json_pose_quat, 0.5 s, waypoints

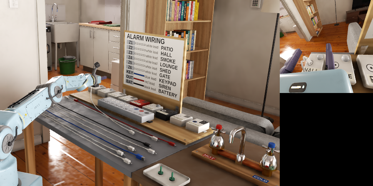R 971 -34 895, 94 -33 -2, -33 -95 0, 72. Base. Camera -759 -726 1344, 93 25 -28, 27 -96 4
{"arm": {"position": [0.971, -0.034, 0.895], "rotation": [0.117, 0.706, -0.118, 0.689], "gripper": 0.072}, "base": [0.000, 0.000, 0.000]}

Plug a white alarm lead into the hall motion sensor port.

{"arm": {"position": [0.973, -0.034, 0.855]}}
